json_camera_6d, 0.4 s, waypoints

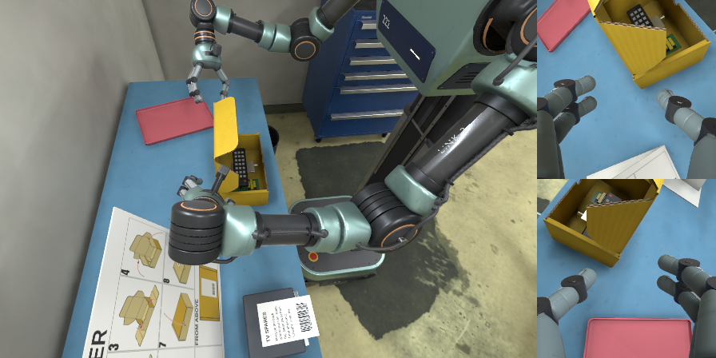R -172 -244 776, 7 98 17, -77 16 -62, 62, tips 0 -40 145, 12 39 146, -12 39 146. L -126 34 577, -12 -15 98, 87 46 18, 61, tips 0 40 146, 12 -39 147, -12 -39 146. Base. Camera 662, 6 -59 -81
{"right": {"position": [-0.172, -0.244, 0.776], "rotation": [0.633, 0.084, -0.769, -0.770, 0.162, -0.617], "gripper": 0.062, "thumb": [0.000, -0.040, 0.145], "index": [0.012, 0.039, 0.146], "middle": [-0.012, 0.039, 0.146]}, "left": {"position": [-0.126, 0.034, 0.577], "rotation": [0.474, -0.877, -0.076, 0.872, 0.455, 0.180], "gripper": 0.061, "thumb": [0.000, 0.040, 0.146], "index": [0.012, -0.039, 0.147], "middle": [-0.012, -0.039, 0.146]}, "base": [0.000, 0.000, 0.000]}

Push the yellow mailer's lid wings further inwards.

{"right": {"position": [-0.169, -0.245, 0.776], "rotation": [0.638, 0.090, -0.764, -0.767, 0.159, -0.622], "gripper": 0.062, "thumb": [0.000, -0.040, 0.145], "index": [0.012, 0.040, 0.146], "middle": [-0.012, 0.039, 0.146]}, "left": {"position": [-0.123, 0.033, 0.575], "rotation": [0.477, -0.876, -0.071, 0.870, 0.458, 0.183], "gripper": 0.061, "thumb": [0.000, 0.040, 0.146], "index": [0.012, -0.038, 0.146], "middle": [-0.012, -0.038, 0.146]}, "base": [0.000, 0.000, 0.000]}
